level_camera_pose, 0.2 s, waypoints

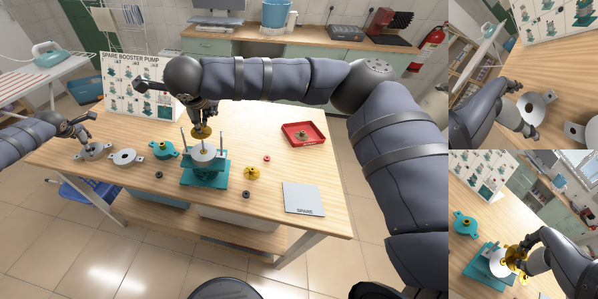R -71 340 406, 0 100 0, 13 0 99, 13, tips 15 30 124, 24 58 125, 6 58 125, -10 43 56, -22 41 51. L -562 528 509, 0 100 0, 54 0 -84, 96, tips 15 12 123, 21 -104 125, 4 -106 125, -12 -107 122, -28 -104 102. Base. Head -6 48. Camera 585, 0 74 67, 100 0 0
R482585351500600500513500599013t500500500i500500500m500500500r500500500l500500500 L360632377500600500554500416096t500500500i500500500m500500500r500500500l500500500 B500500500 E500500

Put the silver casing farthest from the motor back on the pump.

R482587351500600500513500599000t503519494i498489496m500493497r500499500 L360634377501600500553500415096t500501500i500498500m499500500r500501500 E504499
